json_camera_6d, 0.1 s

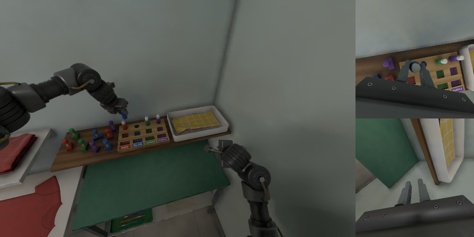R 206 158 671, 4 12 99, 4 -99 12, 18. L -297 -34 739, 6 37 93, 99 9 -10, 26. Base. Head 0 41. Camera 1646, 0 -75 -66
{"right": {"position": [0.206, 0.158, 0.671], "rotation": [-0.999, -0.031, 0.041, 0.036, -0.993, 0.116], "gripper": 0.018}, "left": {"position": [-0.297, -0.034, 0.739], "rotation": [0.120, -0.925, 0.362, 0.991, 0.089, -0.100], "gripper": 0.026}, "base": [0.000, 0.000, 0.000], "head": [0.001, 0.722]}

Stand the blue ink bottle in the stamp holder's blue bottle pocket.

{"right": {"position": [0.206, 0.158, 0.671], "rotation": [-0.999, -0.031, 0.040, 0.035, -0.993, 0.116], "gripper": 0.018}, "left": {"position": [-0.271, -0.031, 0.746], "rotation": [0.143, -0.922, 0.359, 0.987, 0.106, -0.119], "gripper": 0.020}, "base": [0.000, 0.000, 0.000], "head": [0.002, 0.721]}
